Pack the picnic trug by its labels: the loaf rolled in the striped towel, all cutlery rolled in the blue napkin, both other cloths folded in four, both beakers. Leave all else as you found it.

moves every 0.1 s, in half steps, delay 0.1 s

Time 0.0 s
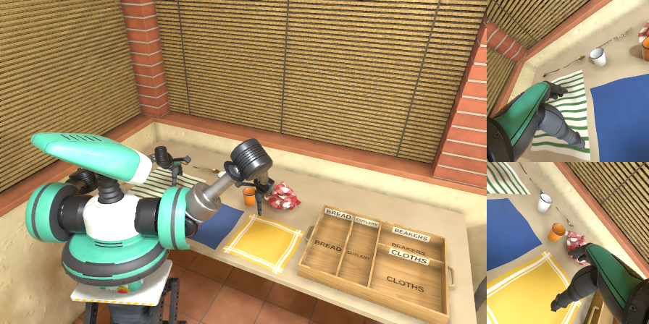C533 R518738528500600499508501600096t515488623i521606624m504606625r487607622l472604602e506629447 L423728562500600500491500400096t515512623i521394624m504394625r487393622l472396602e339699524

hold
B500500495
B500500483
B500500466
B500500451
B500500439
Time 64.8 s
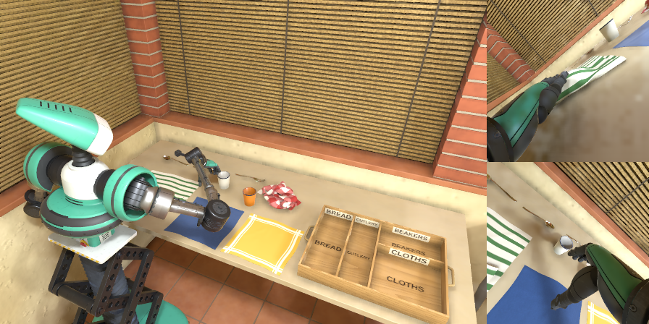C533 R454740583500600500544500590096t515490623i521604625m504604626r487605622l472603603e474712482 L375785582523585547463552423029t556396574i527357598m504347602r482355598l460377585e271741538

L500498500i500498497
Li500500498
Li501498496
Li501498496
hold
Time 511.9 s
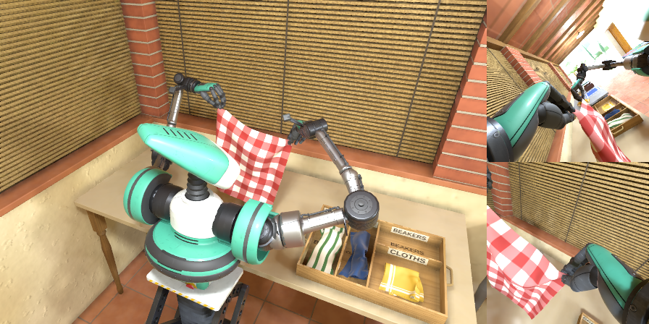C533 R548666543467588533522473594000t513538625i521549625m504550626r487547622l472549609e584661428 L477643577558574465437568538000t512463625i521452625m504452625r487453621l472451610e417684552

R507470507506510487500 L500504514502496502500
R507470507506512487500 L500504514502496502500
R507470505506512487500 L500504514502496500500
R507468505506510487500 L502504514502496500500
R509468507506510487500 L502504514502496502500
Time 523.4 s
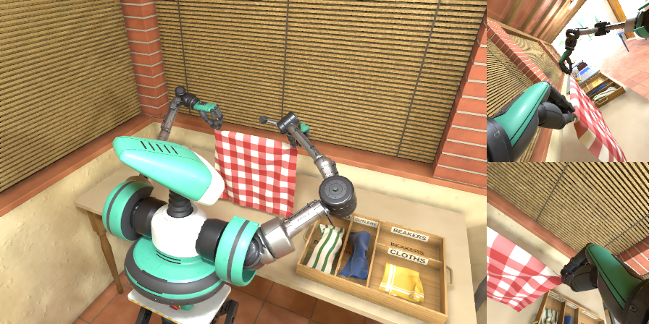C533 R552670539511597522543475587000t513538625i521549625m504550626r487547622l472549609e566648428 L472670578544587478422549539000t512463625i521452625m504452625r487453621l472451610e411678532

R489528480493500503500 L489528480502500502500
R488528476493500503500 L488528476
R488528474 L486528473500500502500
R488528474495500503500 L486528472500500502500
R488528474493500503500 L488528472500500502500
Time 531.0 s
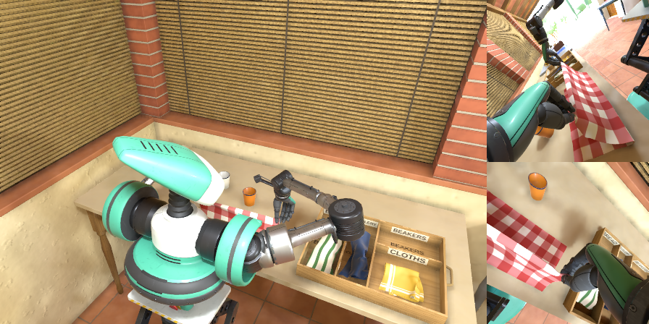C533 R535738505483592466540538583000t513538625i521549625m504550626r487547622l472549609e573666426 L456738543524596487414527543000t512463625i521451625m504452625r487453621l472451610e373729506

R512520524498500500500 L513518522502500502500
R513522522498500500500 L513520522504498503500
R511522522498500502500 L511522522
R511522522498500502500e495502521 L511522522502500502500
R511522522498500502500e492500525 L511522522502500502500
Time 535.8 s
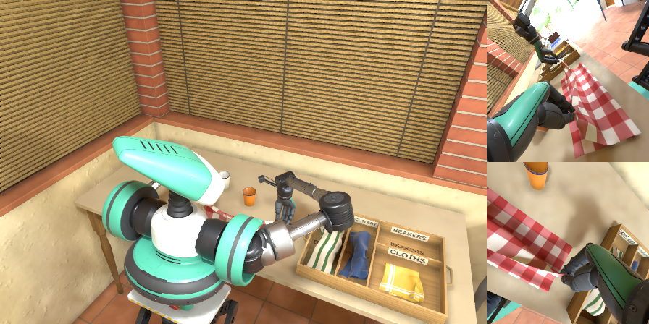C533 R535747509477586454538552577000t513538625i521549625m504550626r487547622l472549609e571669437 L460747546519598491412521543000t512463625i521451625m504452625r487453621l472451610e377730507

R489476478 L487478478
R489476478 L487478478498500498500
R488476476 L488476476498500498500
R488478476502500500500 L488478476499500496500
R488480476 L488480476497500495500
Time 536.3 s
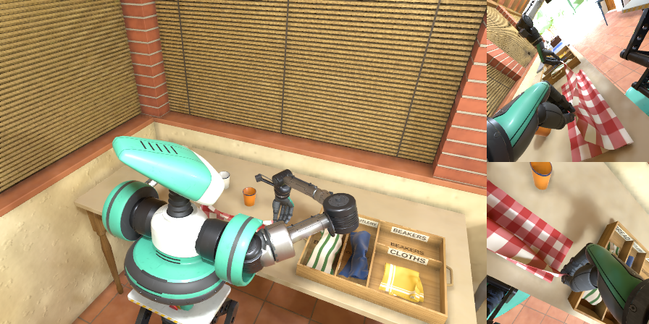C533 R533742504478586454538551577000t513538625i521549625m504550626r487547622l472549609e572667433 L457742541521597490413524543000t512463625i521451625m504452625r487453621l472451610e373730505

R488480474 L488482474
R486482473500500500500e503488478 L488482474498500498500
R486486472500500498500 L486486473498500498500
R486486472 L484488473
R484488471 L484490471498502498500
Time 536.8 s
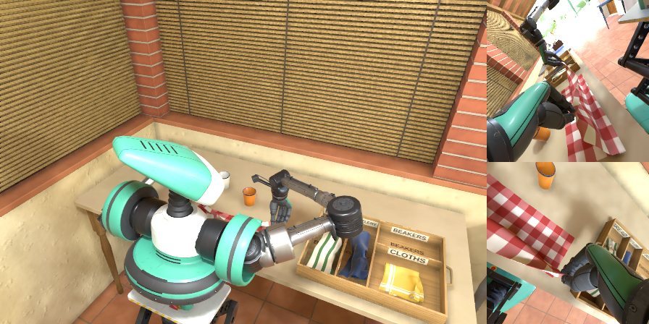C533 R529737497478587456539549578000t513538625i521549625m504550626r487547622l472549609e573665427 L454737534524596489413527542000t512463625i521451625m504452625r487453621l472451610e368730501

R484488471502498500500 L486488472
R484490471 L484490471498500498500
R487490470 L485490469
R486490472500500500500 L486492472498500498500
R486492473502500498500 L488492474498500498500
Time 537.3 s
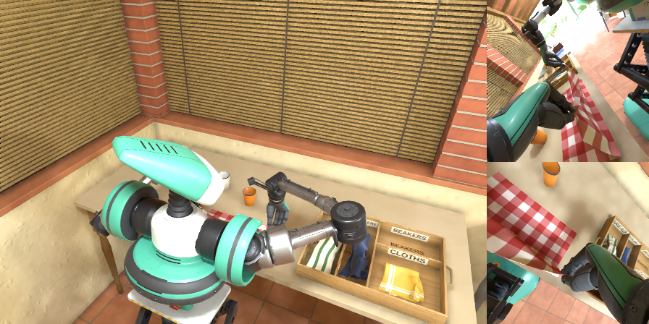C533 R525734489479588457539548579000t513538625i521549625m504550626r487547622l472549609e574666420 L450734526526596488414529542000t512463625i521452625m504452625r487453621l472451610e362730495

R487494478 L489492478
R491494480 L491494482498500500500
R494494487 L492494487
R495496491 L493496491498500498500
R497498495 L497498495
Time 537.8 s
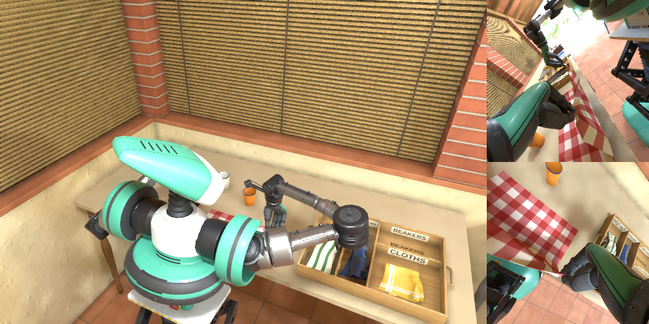C533 R523733484479588457539547579000t513538625i521549625m504550626r487547622l472549609e575666417 L447733521528595487414531542000t512463625i521452625m504452625r487453621l472451610e359730491

hold
hold
hold
hold
hold
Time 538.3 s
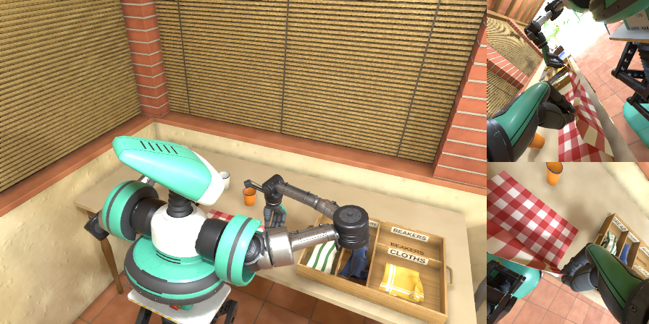C533 R523733484479588457539547579000t513538625i521549625m504550626r487547622l472549609e575666417 L447733521528595486415531542000t512463625i521452625m504452625r487453621l472451610e359730491

hold
hold
hold
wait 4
R505500507 L503500507
R510500514 L508500513500500502500
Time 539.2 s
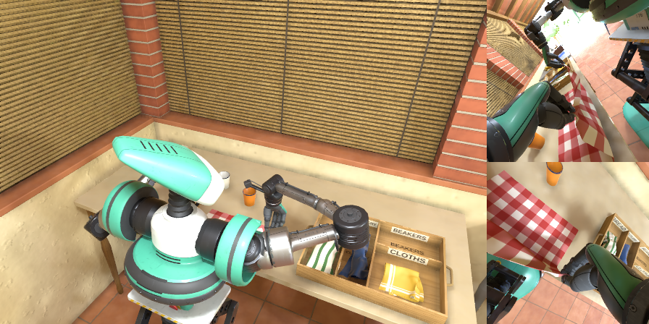C533 R523733484479588457539547579000t513538625i521549625m504550626r487547622l472549609e575666417 L447733521528595486415531542000t512463625i521452625m504452625r487453621l472451610e360730491

R513500522498500502500e496490515 L513502522
R516502529495500503500 L515502531502502502500
R519502535 L517502535502502502500
R522502538496500501500 L518502537502500502500
R522504538496500501500 L518504537502500502500
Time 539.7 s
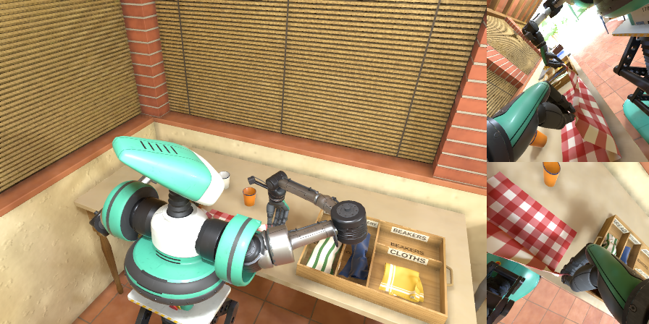C533 R526733490478587455538550578000t513538625i521549625m504550626r487547622l472549609e574665421 L450733527526596486414530543000t512463625i521452625m504452625r487453621l472451610e363730497

R520506538496500501500 L518506537502500502500
R520508538497500504500 L518508537502500502500
R519512535495500503500 L519512535504500503500
R519516535 L519516533503500505500
R519520535498500502500 L517520533
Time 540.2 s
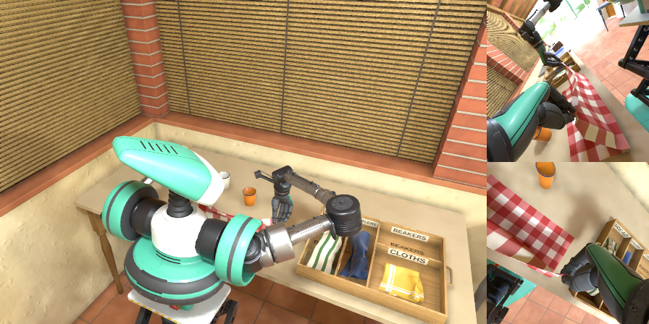C533 R532735500476584452537554576000t513538624i521549625m504550626r487547622l472549609e572665429 L455736537524596488414527543000t512463625i521452625m504452625r487453621l472451610e370729504

R519520535498502502500e491504531 L517520533502498502500
R517522535496500501500e488502535 L517520533502498502500
R517522533496500501500 L517522533504500503500
R515524531496500501500 L515524533503500505500
R515524531498500502500 L516524529
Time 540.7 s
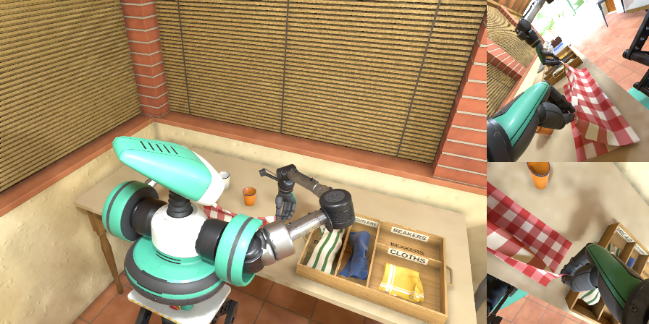C533 R536741509475582448536558573000t513538624i521549625m504550626r487547622l472549609e570667438 L459741546521597489413524543000t512463625i521452625m504452625r487453621l472451610e377729509

R516530529498500502500 L516528527502500502500
R514532527 L514530525504500503500
R512532524 L512532524
R512534524498500500500 L512532524502500502500
R512534524498500502500 L512534524501500504500
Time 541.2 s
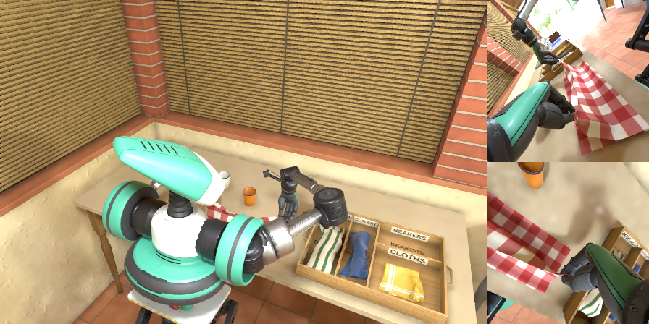C533 R540749517474580447535560572000t513538624i521549625m504550626r487547622l472549609e567671445 L463749554518598491412520544000t512463625i521451625m504452625r487453621l472451610e383729512

R512534524 L512534524503500505500
R512534524500500500500 L513534522
R511532520e486514526 L511532520504498503500
R507532517500500500500 L510530516503498505500
R508528513 L506528513
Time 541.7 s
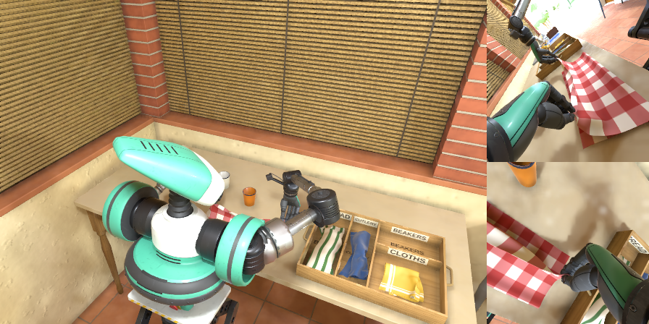C533 R543758523473579445534561571000t513538624i521549625m504550626r487547622l472549609e564677452 L466758560515599492412517544000t512463625i521451625m504452625r487453621l472451610e389729514

R504524511 L505524509502500502500
R505518509 L505518507502500502500
R503514505 L503512505502500502500
R502506502 L502504502
hold
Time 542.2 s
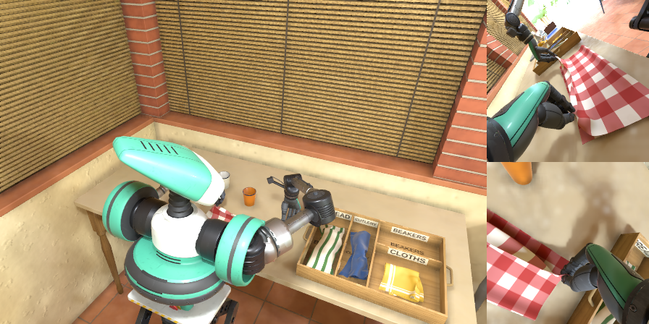C533 R544764526473579445534561571000t513538624i521549625m504550626r487547622l472549609e562681455 L468764562512599493411514544000t512463625i521451625m504452625r487453621l472451610e392729515

hold
L500500500
hold
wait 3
R504502503 L501502504
R505506509 L504504511502500502500
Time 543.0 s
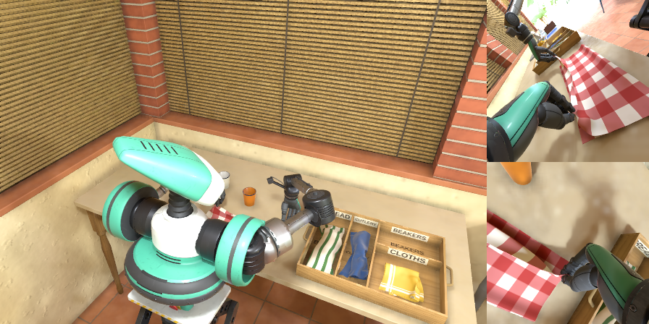C533 R544764526473579445535561571000t513538624i521549625m504550626r487547622l472549609e562681455 L468764563512599494411514544000t512463625i521451625m504452625r487453621l472451610e392729515

R506510513 L506508515
R508510515 L507510517502500502500
R510510516498502500500 L509510518502500502500
R510510516 L507510517
R508512513 L507510517502500502500
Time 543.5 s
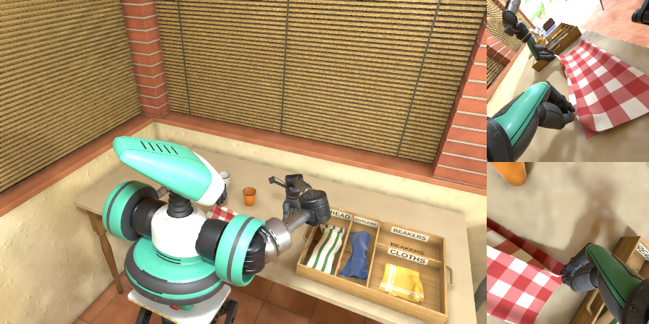C533 R546766530473579445535562570000t513538624i521549625m504550626r487547622l472549609e559683459 L469767567510599495411512544000t512463625i521451625m504452625r487453621l472451610e396727517

R508512513 L508512515504500503500
R508512513 L506514515503500505500
R510514514 L504516515503500505500
R510514514 L506516513503500505500
R508514511 L506514513503500505500
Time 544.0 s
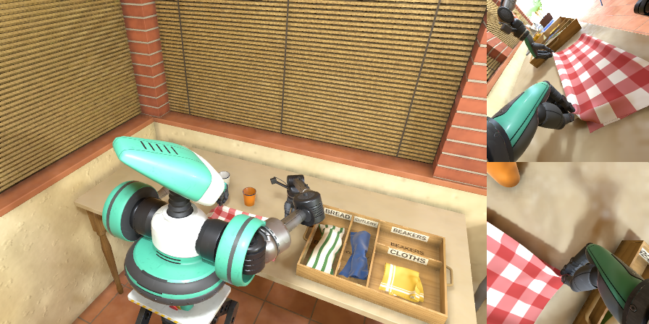C533 R549770534473578444535562570000t513538624i521549625m504550626r487547622l472549609e554688463 L471771572507600497411507544000t512463625i521451625m504452625r487453621l472451610e402725519

R507512509 L504512511
R505508507 L503508509502500502500
R502504502
R500502500
L498500500
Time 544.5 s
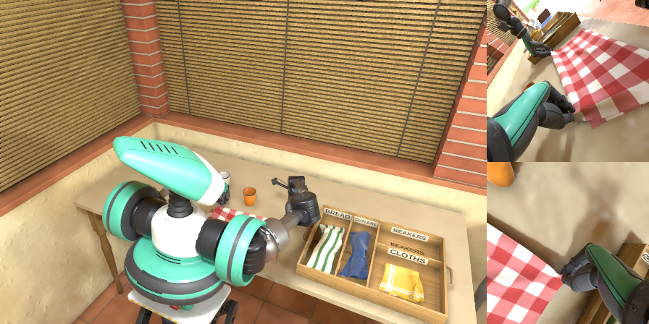C533 R550773535473579445535562570000t513538624i521549625m504550626r487547622l472549609e553690465 L472773573505600498411505544000t512463625i521451625m504452625r487453621l472451610e404724520

hold
L500500500
hold
L500500500
R500502500505500497500 L500504500500500502500
R500504498509500495500 L500508500501500504500
R500506498513498494500e519484483 L500512500503500505500
R501506496513498494500 L500512500503498505500
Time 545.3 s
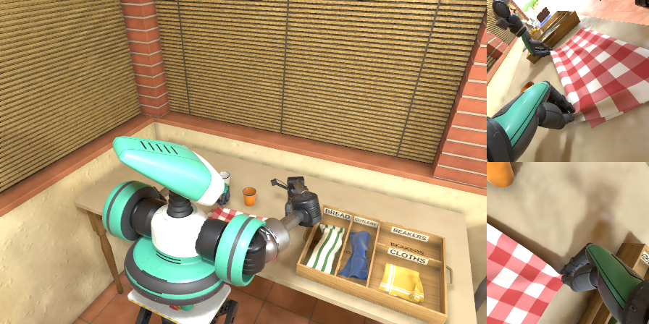C533 R550773535474581448536558573000t513538624i521549625m504550626r487547622l472549609e555688462 L471775574503600498410503544000t512463625i521451625m504452625r487453621l472451610e405724520

R498504498511500494500 L498512500
R499506496511500496500 L498512500501500504500
hold
hold
hold
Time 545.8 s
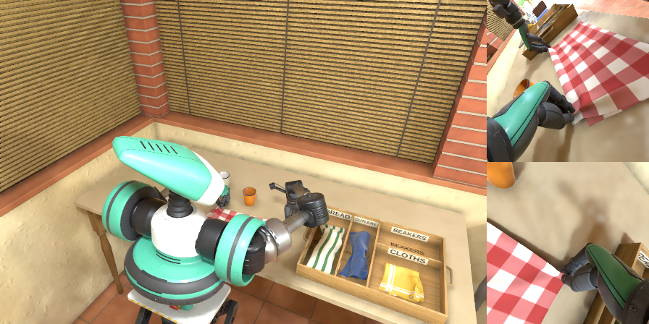C533 R550775535478587455538550578000t513538624i521549625m504550626r487547622l472549609e558686459 L471777574500600500410500544000t512463625i521451625m504452625r487453621l472451610e405724519

hold
hold
hold
L498502500
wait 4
L498502502t503491497i500504498m500501499r500499500l500499500
L495502503t503495498i500499500m500497500r500495501l500496500
L495502503t503498499i500495500m500493500r500492501l500492500
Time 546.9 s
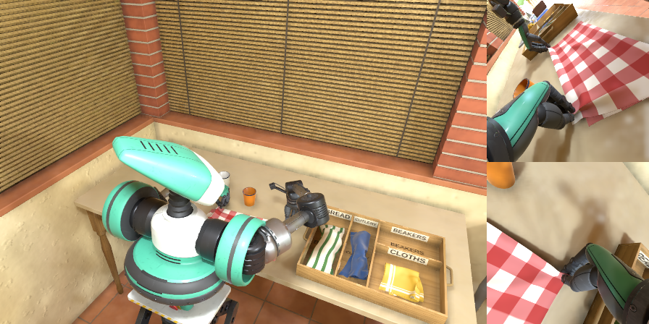C533 R550775535478587455538550578000t513538624i521549625m504550626r487547622l472549609e558686459 L471777574500600500410500544000t512463625i521452625m504452625r487452621l472450610e405724519

L493502503t503503500i500489501m500488501r500487501l500490500
L493500503t503499500i500491501m500493501r500494500l499493500
L493500503t502505500i500486499m500491501r500492499l499492500
L493498503t500502500i499493498m500498500r500498499l500497500
L493498503t500507500i499491498m500493500r500493500l500493500
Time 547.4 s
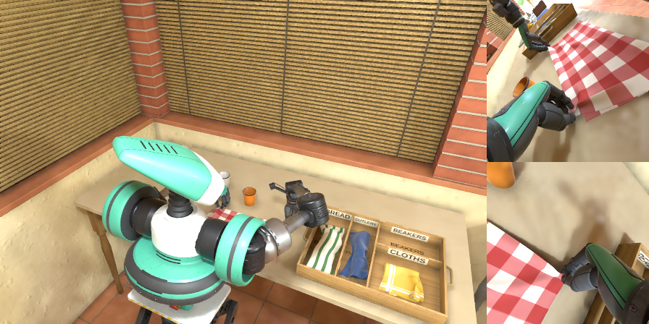C533 R550775535478586455538550578000t513538624i521549625m504550626r487547622l472549609e558686459 L469778575500600500410500544011t515465625i521438626m504440626r487440621l472439610e405724520

L493498503t500503500i500499500m500498500r500498500l501497500
L493500503t500508500i500496501m500493500r500493500l501492500
L493500503t500505500i500499501m500496500r500496500l501495500
Lt500507500i500495500m500493500r500493500l500493500
L496498501t500503500i500498500m500497500r500497500l500497500
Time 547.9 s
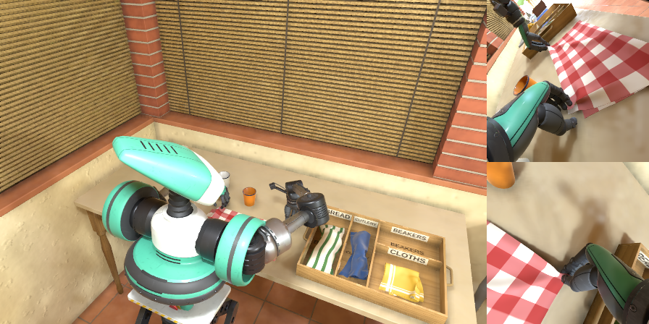C533 R550775535478587455538550578000t513538624i521549625m504550626r487547622l472549609e558686459 L468778575500600500410500544027t515474625i521432625m504432626r487432622l473429610e404723520

L493498503t500506500i500495500m500495500r500495500l500495500
hold
hold
L498500500
hold
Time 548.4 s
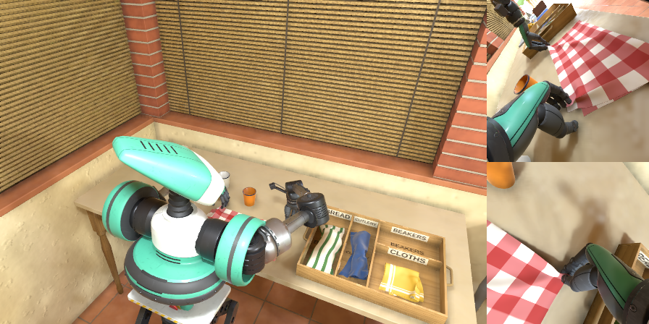C533 R550775535478587455538550578000t513538624i521549625m504550626r487547622l472549609e558686459 L467777576500600500410500544038t515480625i521427625m504427626r487427622l473425610e404723520

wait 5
Rt503508498i499497499m500498499r500502500l500501500
Rt502501499i500507501m500505499r500508500l499508501
Rt502493500i500513501m500512500r500516500l500514500
Rt502490500i500511500m501512500r499520502l500515500
Rt501490500i500509498m500511500r500511500
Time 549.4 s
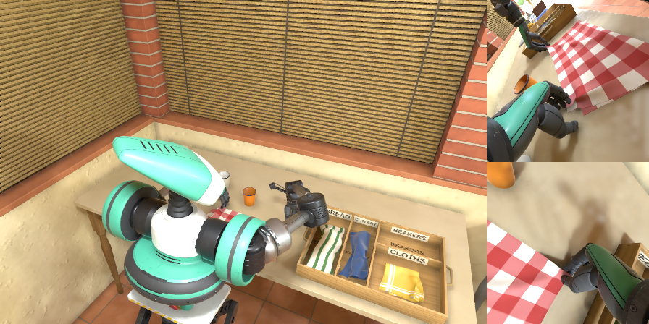C533 R550775535478587455538550578010t515534624i521558626m504560625r487562622l472562610e558686459 L467778576500600500410500544038t515480625i521427625m504427626r487427622l473425610e404723520

Ri500508499m500506500r501504499l501506500
Rt500498500
hold
hold
hold
R500498502502500498500 L500496500
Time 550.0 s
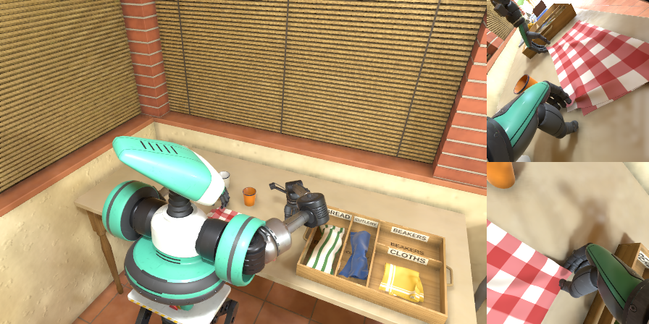C533 R550775535478587455538550578022t515528624i521566625m504565625r488565622l473568610e558686459 L467778576500600500410500544038t515480625i521427625m504427626r487427622l473425610e404723520

R501496504507500497500r500501500l500501500 L500494500
R503494505509500495500 L500492500
R505492507509500495500t500499500m500501500 L500490500
R507492507511502494500 L500486500
R507492509513500494500i500501500r500501500l500501500 L500486500
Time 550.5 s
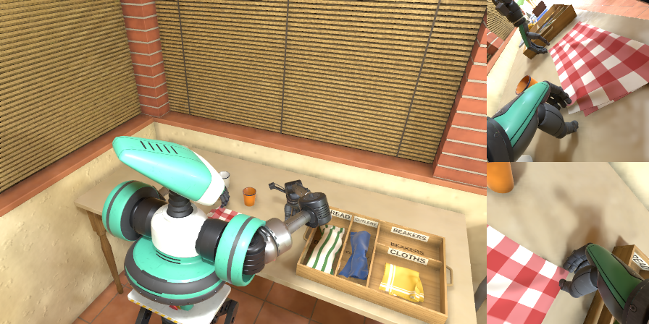C533 R551774537481590460539544581023t515528624i521566625m504566625r488566622l473568610e559685458 L467776576500600500410500544038t515480625i521427625m504427626r487427622l473425610e404723520

R505490507513498494500 L500486498
R503488505511496494500t500499500i500501500m500501500r500501500 L500486498
R500488502511494496500i500501500 L500486500
R498488500511492496500t500499500i500501500m500501500r500501500l500501500 L500486500
R498486500511490496500m500501500 L500486500
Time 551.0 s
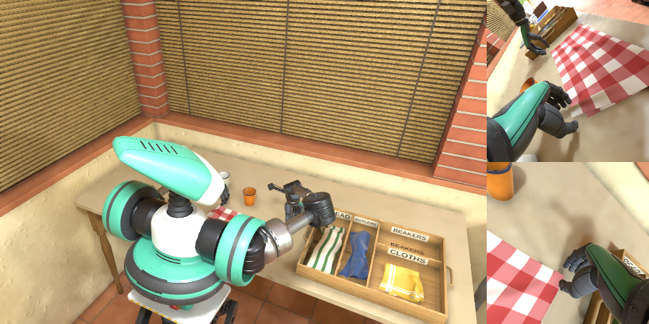C533 R552772538486594470538533586025t515527624i521567625m504567625r488567622l473569610e562682455 L467772576500600500410500544038t515480625i521427625m504427626r487427622l473425610e403722520

R498486500511490496500t500499500i500501500m500501500r500501500l500502500e508482489 L498488500
R498488500511490496500r500501500e508484487 L500486500
R498486500511492496500t500498500i500501500m500501500r500501500 L500486500
R498488498511492496500i500501500 L500486498
R498486500511490496500i500502500m500502500r500501500l500501500 L500488498m500499500r500499500
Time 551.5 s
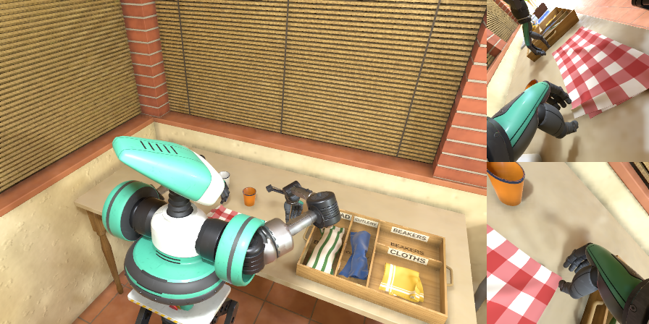C533 R552768539493598480531521593028t514525624i521568625m504569625r488569622l473571610e565678450 L467769576500600500410500544038t515480625i521427625m504427626r487427622l473425610e402722521

R498488498509488497500i500501500 L501488496
R496488497506488499500t501499500i500501500r500502500l500502500 L501488496i500499500l500499500
R497488495506488499500i500501500 L501488494
R495486495506486499500t500498500m500501500 L503488494
R497486495504486499500i500501500 L503488494
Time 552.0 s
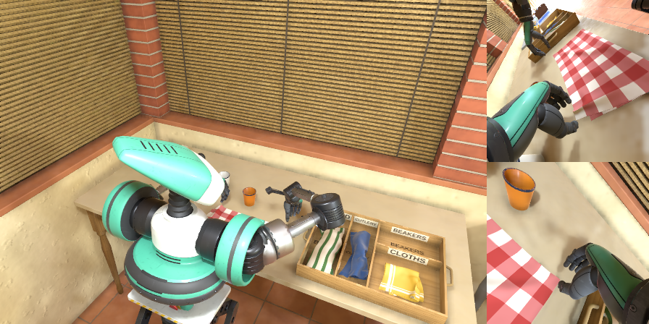C533 R551765538497599485522515596031t515524624i521570625m504570626r488571622l472573610e567677447 L467766575500600500410500544039t515480625i521426625m504426626r487426622l473424610e401722521

R497488495504486501500t500498500i500501500m500502500r500501500l500501500 L503488494t500501500m500499500r501499500
R495488495506486501500i500501500 L503490492
R495488493506486501500i500502500r500502500l500502500 L503488492r500499500l500499500
R495488493504486499500t500499500i500501500r500501500 L503488494
R495488495504488499500t500498500i500501500m500501500r500501500 L501488494i500499500
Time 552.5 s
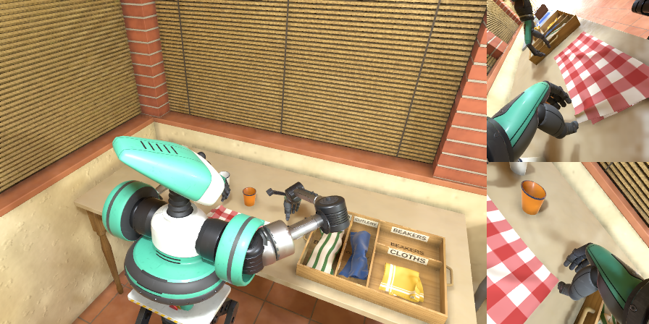C533 R550762537498599490509511599035t515522624i521572625m504572626r488573622l472574610e569677443 L468763573500600500410500544040t515481625i521426625m504425626r488425622l473423610e400722521

R495488495504488501500i500501500r500501500 L501488494
R497488495504486501500m500501500l500501500 L501488494t500501500l500499500
R497488493504486501500i500501500r500501500 L503488494
R495488493504486501500t500499500i500501500m500501500r500501500l500502500 L503488492m500499500r500499500
R495488495504486499500i500501500r500501500e504492488 L503488492
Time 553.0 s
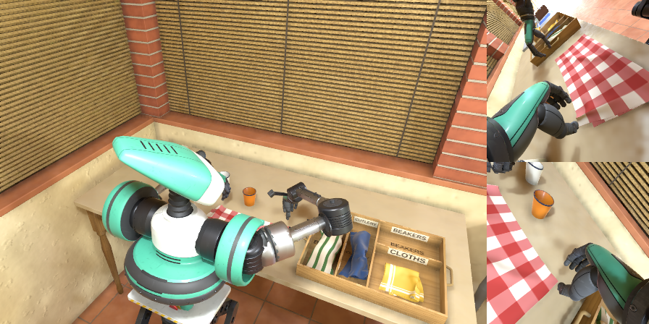C533 R549759536499600493497507600038t515520624i521573625m504573626r488574622l472576610e571677440 L469760572500600500410500544041t515481625i521425625m504425626r487425622l472422610e400722521

R497486495506486499500t500498500i500502500m500502500r500502500 L503488494
R497486495506486501500i500501500 L503488494
R495488493504486501500i500501500l500501500 L503488494t500501500i500499500l500499500
R495490495504488501500 L503490494
R497490495504488501500t500499500i500501500m500501500r500501500l500502500 L501490494
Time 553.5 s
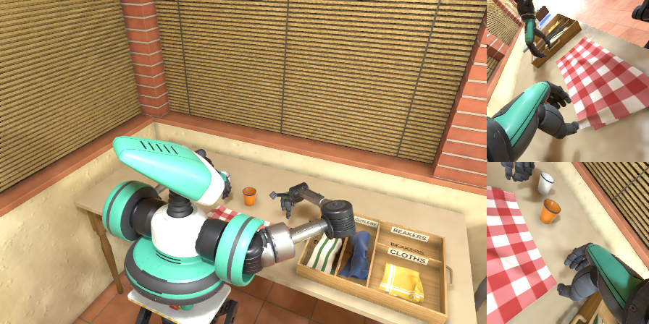C533 R548756535500600498484502599042t515518624i521575625m504575626r488576622l472578610e572676436 L469757570500600500410500544043t515482625i521424625m504424626r487424622l472422610e399722521

R497492495502490500500 L501490494
R497492495502490498500 L501492496m500499500r500499500
R498492498 L500494498
R498494498502496500500 L500496498
hold
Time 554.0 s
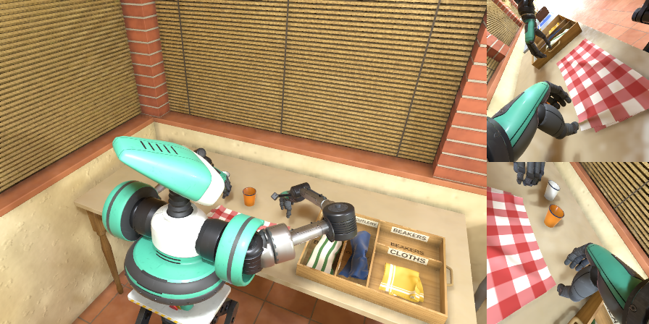C533 R547754534501600500477500597043t515518624i521576625m503576626r488577622l472579610e573676434 L470755569500600500410500544044t515482625i521424625m503424626r487423622l472421610e399722521

hold
R500500500
hold
R500500500500498500500 L500500498
R494500501500496500500 L504500490
R488502502500492500500 L507500481
R481502505500486500500 L508502473
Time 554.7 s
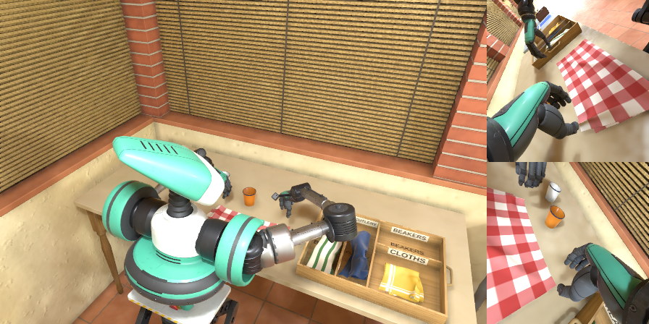C533 R547754534500600500475500597043t515518624i521576625m503576626r488577622l472579610e573677434 L470755569500600500410500544044t515482625i521424625m503423626r487423622l472421610e398722520

R475504506500484500500 L512504465t500501500i500499500
R470504507500482500500 L512506459
R470504507500478500500t500499500i500501500 L515506454
R468504509500478500500 L515506454
R468504509500478500500e493508519 L516506452
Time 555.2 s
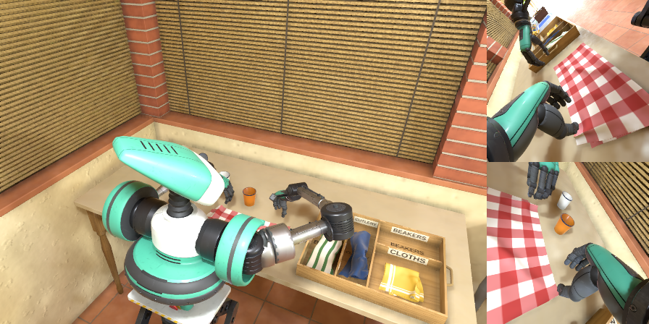C533 R539755536500600500458500591044t515517624i521576625m503576626r488577622l472579610e571680438 L474757558500600500410500544045t515483625i521423625m503423626r487423622l472421610e395727516

R468506509500478500500e490504523 L515506454
R468506507500478500500m501501500r500501500e491508521 L515506454l500499500
R466502509500478500500 L515504454
R468506507500478500500 L516508450
R468506507500478500500 L516506452
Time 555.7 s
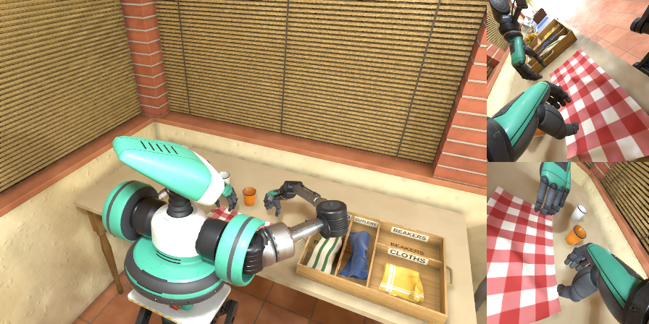C533 R531757538500600500441500581045t514517624i521577625m504577626r488577622l472579610e569682444 L478758546500600500410500544045t515483625i521423625m503423626r487423622l472421610e393732512

R468506507500478500500 L515506454
R466504509500478500500 L515506454
R468504509500478500500l500501500 L516506452m501499500r500499500
R468506509500478500500 L515508454
R466506509502478500500t500499500i500501500 L515510454t500501500i500499500l500499500
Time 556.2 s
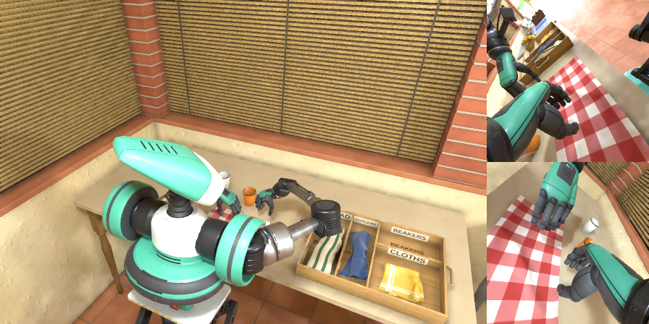C533 R523758540500600500427500569045t515517624i521577625m504577626r488577622l472579610e566686449 L482760535500600500410500544045t515483625i521423625m504423626r487423622l472421610e392734509

R462512510500480500500 L517514456
R458518512500480500500m500501499r500501500 L517520458r500499500
R453524513500480500500e472516536 L516522460
R451528517500482500500t501499500i500501500r500501500l500501499 L516524460t500501500i500499500m500499500
R451530515500484500500 L516524464
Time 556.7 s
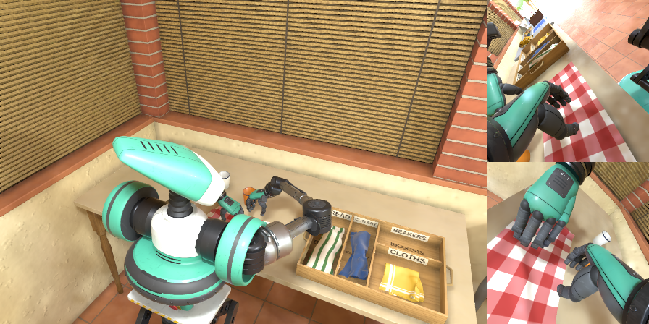C533 R513762543500600500416500554046t514516624i521578625m504578625r488578622l472580610e560690456 L486764523500600500410500544046t515484625i521422625m504423626r487422621l472420610e393738506

R455528513500484500500l500501500 L513524472
R470530509 L507526481
R485530506500494498500 L504524490
R494528501 L503522496
R498520500 L500516500
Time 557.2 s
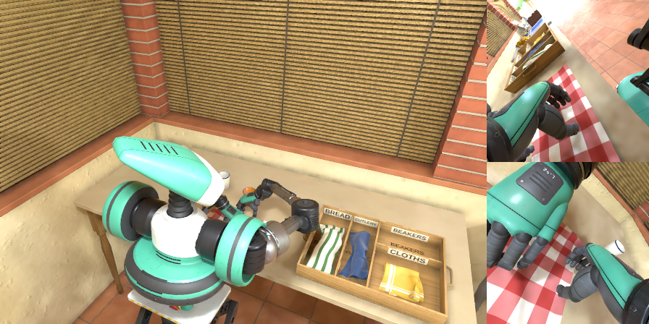C533 R504770546500600499410501544047t515516624i521578625m504578625r488578622l472581609e553696463 L489771517500600500410500544048t514484625i521422625m504422626r487421621l472420610e393741502

L500508500
R500502500
hold
hold
R500506500 L500506500
R500512498500502500500 L500512500
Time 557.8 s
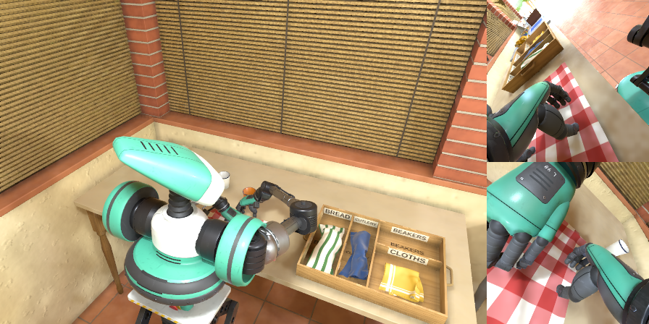C533 R503773546501600500410501543047t515516624i521578625m504578625r488578622l472581609e552698464 L489773517500600500410500544048t514484625i521422625m504422626r487421621l472420610e393741502

R500516498 L500516500
R502516498 L500514500
R500510500 L500510500
L500504500502502500500
hold
